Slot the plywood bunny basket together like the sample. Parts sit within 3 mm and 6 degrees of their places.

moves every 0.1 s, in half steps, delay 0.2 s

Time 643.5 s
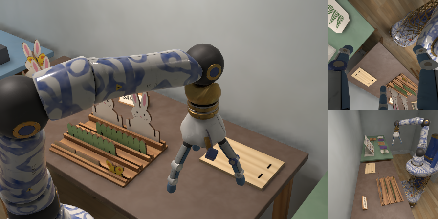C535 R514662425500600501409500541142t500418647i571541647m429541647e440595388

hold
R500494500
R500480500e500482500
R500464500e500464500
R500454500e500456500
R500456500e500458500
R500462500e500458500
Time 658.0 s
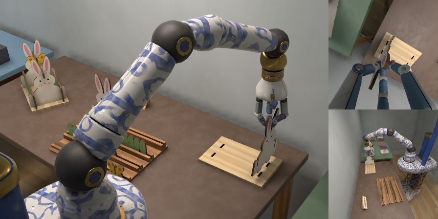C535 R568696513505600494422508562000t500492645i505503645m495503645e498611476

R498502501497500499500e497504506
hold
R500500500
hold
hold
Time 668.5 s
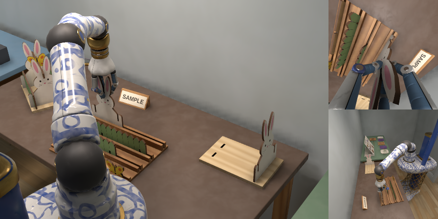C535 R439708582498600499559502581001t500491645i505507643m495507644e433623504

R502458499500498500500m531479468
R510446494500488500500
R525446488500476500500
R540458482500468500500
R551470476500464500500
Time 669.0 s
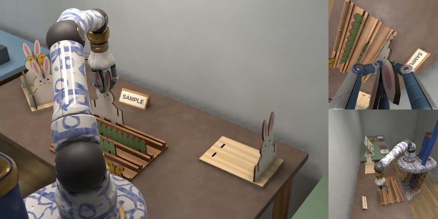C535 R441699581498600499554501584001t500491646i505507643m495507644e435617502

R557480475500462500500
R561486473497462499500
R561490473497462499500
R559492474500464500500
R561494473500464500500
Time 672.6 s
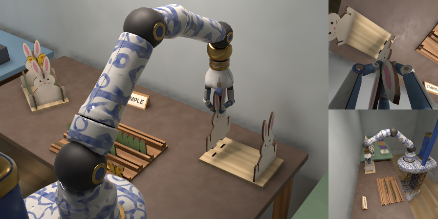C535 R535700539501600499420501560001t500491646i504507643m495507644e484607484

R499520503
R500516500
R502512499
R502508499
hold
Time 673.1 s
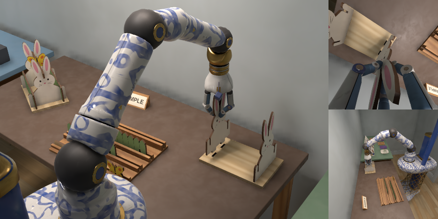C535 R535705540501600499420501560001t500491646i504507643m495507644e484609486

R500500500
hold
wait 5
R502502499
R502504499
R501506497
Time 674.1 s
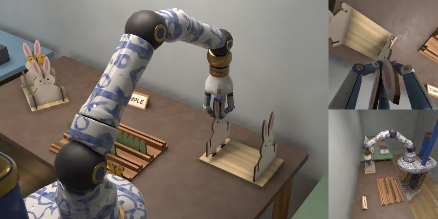C535 R535706540501600499420502560001t500491646i504507643m495507644e485609486

R501510497
R500512500
R500512500
R500512500
R500512500
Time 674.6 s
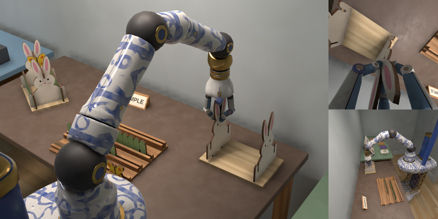C535 R536709539501600499420501560001t500491645i505507643m495507644e485610486

R500510500
R500508500
hold
hold
R500504500
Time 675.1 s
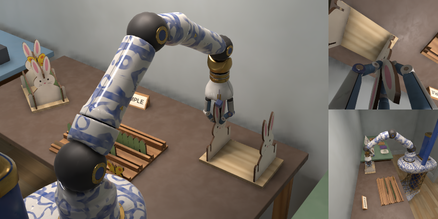C535 R536711539501600499420501560001t500491645i505507643m495507644e486611487

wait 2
Rt500517490i483488486m518488486
R500502500t500499500i499500500m501500500
Ri501500500m499500500
R500498500t500499500i501501500m499501500
R500484500t500499499i501500499m499500499
R500466500t500498499i501501499m499501499
R500438500t500491500i509503501m492503501
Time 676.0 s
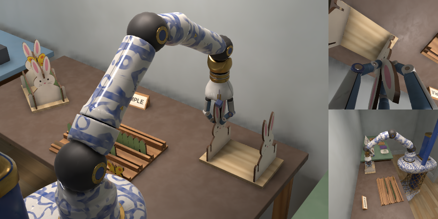C535 R536710539501600499420502560006t500488646i507508644m492508645e486611487

R502416499t500486500i513505502m487505502
R500406500t500489501i513504502m488504502
R496410500500504500500m492503501
R478432501498516501500
R456458504498528501500i502500501m498500500
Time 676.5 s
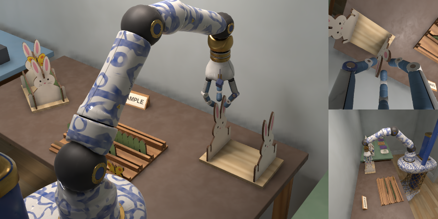C535 R535691539501600499420501561031t500475646i519512646m481512646e483605482

R439482506497534502500
R433496508497536504500
R430504507497538504500
R429510505497538504500
R430512507499536503500
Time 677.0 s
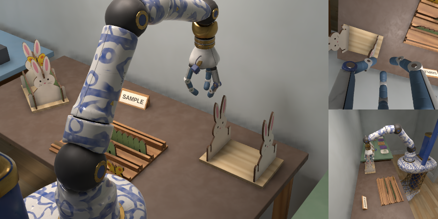C535 R520684541499600498443501582035t500474647i522513647m478513646e473598480

R432514506499536503500
R432516506499536503500
R430518507497536504500e463494504
R430518507499538503500
R432518506500538504500
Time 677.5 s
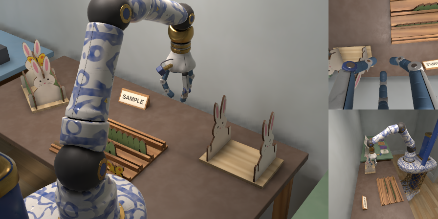C535 R501688543495600497474501597035t500474647i522513647m478513646e464595480

R434518505500536504500
R432520506500536504500
R432522506499536503500
R434522505501538502500
R434522505502538503500
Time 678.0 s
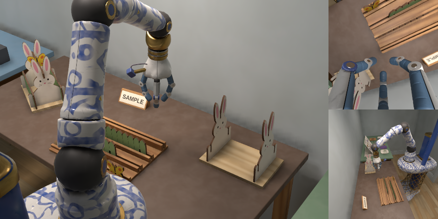C535 R482693544492600500509501600035t500474647i522513647m478513646e456593480

R434520505502536503500
R434520505502536503500
R432522506502536503500
R434524505502536503500
R431524504501536502500
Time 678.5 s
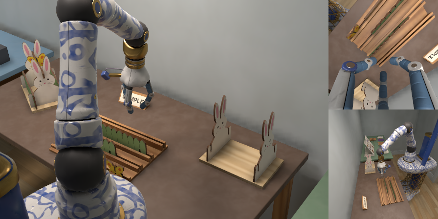C535 R464699546490599504542500591035t500474647i522513647m478513646e448592479

R425526505501524502500
R415532508501512502500
R409538510
R405542507500502500500e451520516
R416542506e454522516
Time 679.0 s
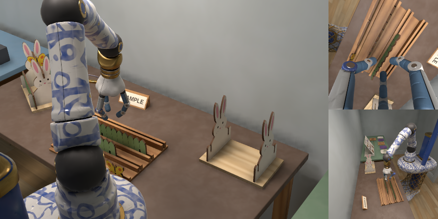C535 R443708548489599507559501581035t500474647i522513647m478513646e439594481

R435538507e466522517
R461528504
R484518500
R497508499
hold
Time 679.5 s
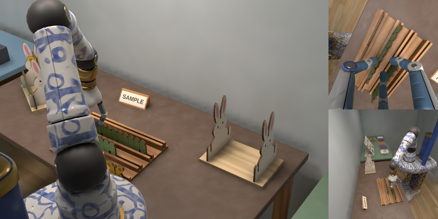C535 R428717549490599507559501581035t500474647i522513647m478513646e431599485

R500500500
R500500500
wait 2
R503516501501500502500t500505500i495497500m504498500
R505530502
R504538500499500503500t500505500
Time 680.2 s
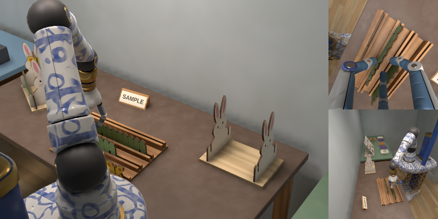C535 R428717549489599507559501581035t500474647i522513647m478513646e431599485

R502538499t500505500i495497500m504498500
R499538498t500505500i495497500m504498500
R500536500t500505500i495497500m504498500
R500534500t500505500i495497500m504498500
R500528500t500505500i495497500m504498500
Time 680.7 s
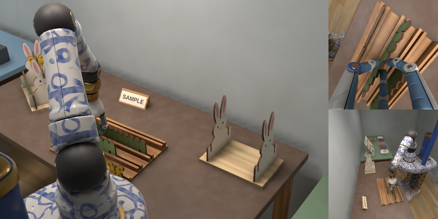C535 R429729549488599507559502581017t500483647i514508647m485509646e432605492

R499516498t500505500i495497500m504498500
Rt500500499i499499499m504497500
Rt500499499m504497500
Rm504497500
Rm504497500
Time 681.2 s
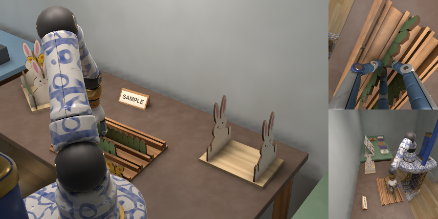C535 R429733549488599507559502581009t500486647i510506647m490506647e432607493

Rm505497500
Rm505496499
Rt500512494i485491491m515490489
Rt500524486i472484477m528483474
Rt500532477i465480464m534478460
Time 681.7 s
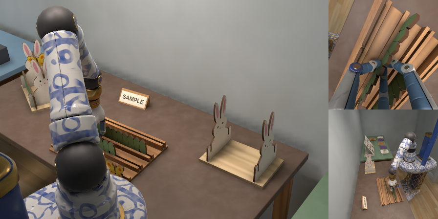C535 R429733549488599507559501581006t500485646i510506646m494505648e432607493

R500494500t500530478i466481466m533479462
R500474500t500530479m533479463
R505452497i467480467
R526432490
R551424485
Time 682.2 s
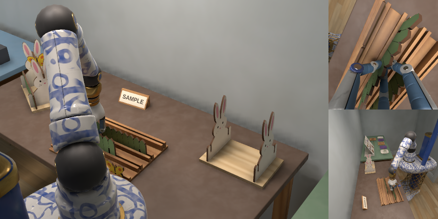C535 R429729549488599507559501581000t500489645i506505644m497504645e432606492

R575432479498502501500
R591448474
R599460472
R603468472
R605472471499502498500e536486482
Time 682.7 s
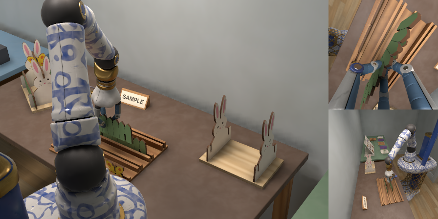C535 R449711543488599507560502580000t500489645i506504644m497504645e443594481

R605474471e532488484
R604474469
R604476469
R605476471
R603474472498502501500
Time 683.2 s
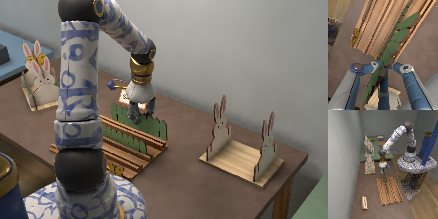C535 R478704535488599507560501580000t500489645i506504644m497504645e453591476

R605474471
R604474469499502498500
R604474469
R602474470
R605476471
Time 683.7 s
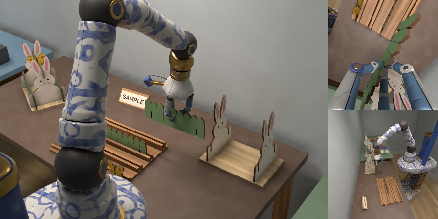C535 R506697527488599507561502579000t500489645i506504644m497504645e465591474

R605480471500502500500
R605492471e551528513
R603508472
R591538474
R573564480
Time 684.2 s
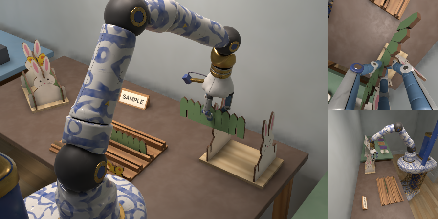C535 R531694520488599507562502579000t500489645i506504644m497504645e476596476

R546572488
R521568493
R505546497
R500522500
R498508501
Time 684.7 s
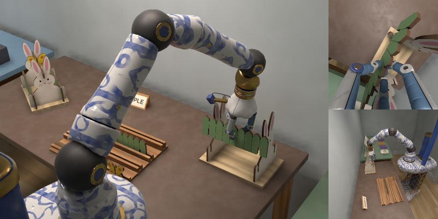C535 R546711516488599506562502579000t500489645i506504644m497504645e490608481

hold
R500500500
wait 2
R500502500502502499500
R498504501503502498500
R498506501503502498500
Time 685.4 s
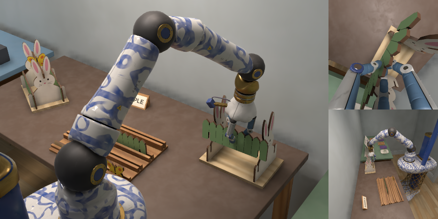C535 R546712516489599507562501578000t500489645i506504644m497504645e490608481

R500508500503502498500
R502510499
R501510497502502499500
R500510500
R500508500
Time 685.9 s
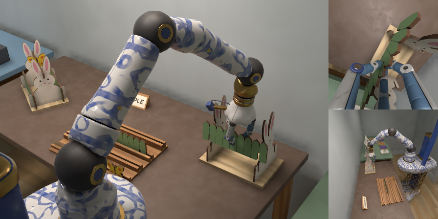C535 R546714516490599510563499577000t500489645i506504644m497504645e490608480

hold
hold
hold
R500500500
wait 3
R499506498
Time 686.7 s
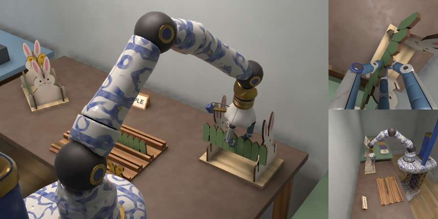C535 R546716516491599510564498577000t500489645i506504644m497504645e491608481

R501516497
R501522497
R502526499
R500526500
R500528500
R498528501
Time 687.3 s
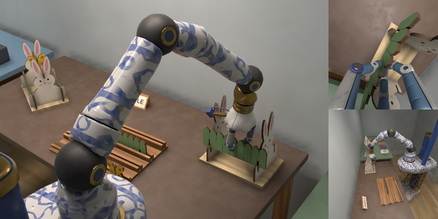C535 R546721516491599510564498577000t500489645i506504644m497504645e492611482

R500526500
R500516500
hold
hold
R500500500
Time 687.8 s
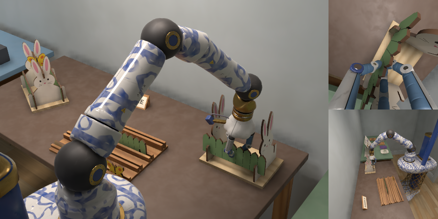C535 R546726516491599510564498577000t500489645i506504644m497504645e494613483

hold
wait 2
R500502500
R499508498
R499516498
R500520500
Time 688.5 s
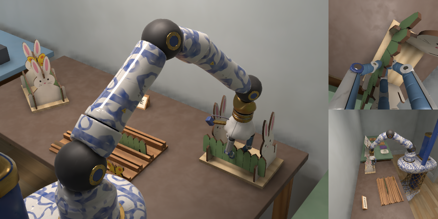C535 R546728516491599510564498577000t500489645i506504644m497504645e494614483

R498520501498500501500
R498514501
R497510502
R498506501
R500504500
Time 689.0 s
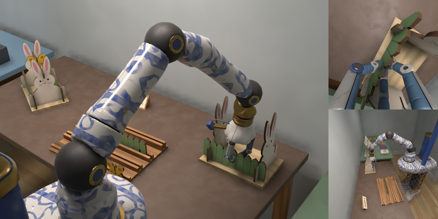C535 R546731516490599509564499577000t500489645i506504644m497504645e496616484

R500508500
R500512500
R502512499
hold
R500512500
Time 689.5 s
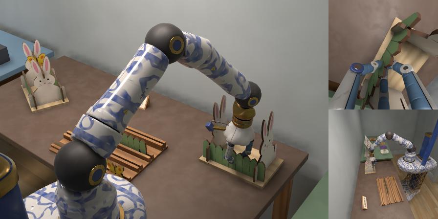C535 R546732516491599509564499577000t500489645i506504644m497504645e496617484

R500512500
R500514500
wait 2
R500508500t500516491i481489486m519487484
R500502500t500499500i499500500m501500500
R500502500i501500500m499500500
R500500500t500499500i501500500m499500500
R499486498t500499499i501500499m499500499
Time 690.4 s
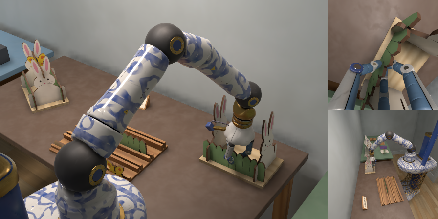C535 R546732516490599509564499577003t500487645i507505645m496505646e496617484

R499466498t500498499i501500499m499500499
R500438500t500490500i509504500m488505499
R500416500t500486501i515507501m481508499
R497402499t500490502i514507502m481508500
R492398502498498501500t500497501i508504501m491504501
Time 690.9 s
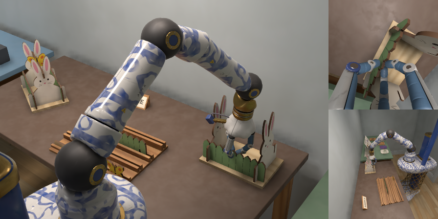C535 R546723516491599509564499577016t500481645i513508644m489508645e494613482

R480396509i502501501
R468400513498498501500t500501500m502499501
R446416519
R430438526498498501500
R413466533498496501500
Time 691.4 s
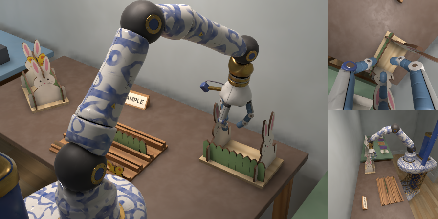C535 R538694518490599509563499578036t500474646i523513646m477513646e481598475

R405494535e444478499
R401514537499498503500
R403524536499498503500
R403530536498498501500
R403530536498498501500
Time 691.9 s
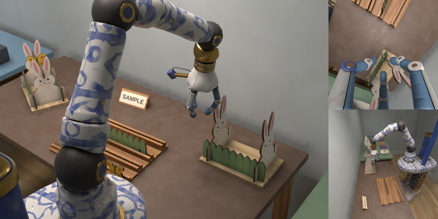C535 R516692527490599508561500579035t500474646i523513646m478513646e469592474

R402528534
R404528533501498502500
R405528535
R403530536498498501500
R403530536498498501500
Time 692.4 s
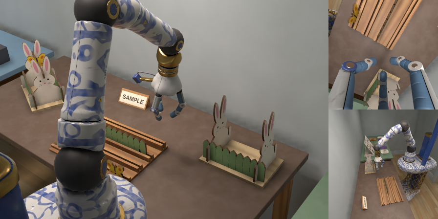C535 R489700536489599507560501580035t500474646i523513646m478513646e460591476

R403532536
R407536534e457516526
R410538532
R425540526
R446540519
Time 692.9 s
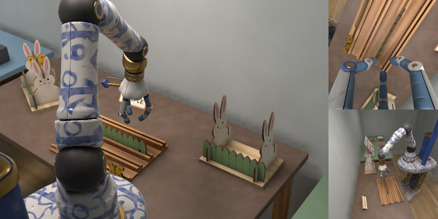C535 R461710546488599505559502581035t500474646i523513646m478513646e447596484

R472530511
R489518504
hold
R502502499
hold
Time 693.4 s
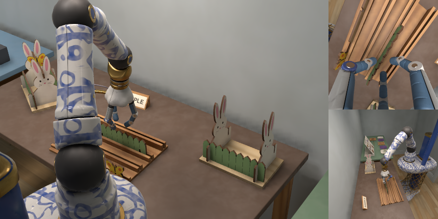C535 R453717549488599506559502581035t500474646i523513646m478513646e444599488

R500500500
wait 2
R503516501502500499500t500502500i498499500m502499500
R505532502t500504500i496498500m504498500
R504538503
R500538500t500504500i496498500m504498500
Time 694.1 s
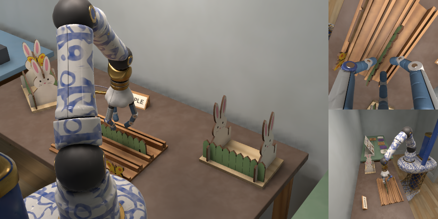C535 R454719549489599507559501581033t500475646i522512646m479513646e445601490

R499538498t500504500i496498500m504497500
R499538498t500504500i496498500
R500532500t500504500i496498500m504497500
R500526500t500504500i496498500m504498500
R499516498t500504500i496498500m504498500
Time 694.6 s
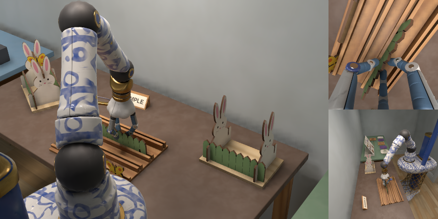C535 R454729549489599506559502581022t500481646i517510646m484509646e446605494

Rt500504500i496497500m504498500
R500500500t500504500i496497500m504498500
Rt500504500i496497500m504497500
Rt500499500i495497500m502498500
Rt500506497i492495495m508495495
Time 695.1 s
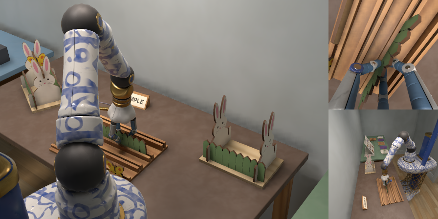C535 R454733549489599507559501581010t500487646i511507647m489507647e447607496

Rt500519489i478486483m522486483
Rt500530479i468481468m533480468
Rt500532476i468480466m532480467
Rt500531477i468480466m532480466
R500494500t500530478
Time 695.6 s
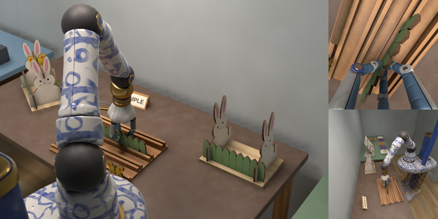C535 R454733549489599507559501581001t500488646i505504644m495505644e447607496

R500476500
R502452499
R502422499
R503402498
R508392498
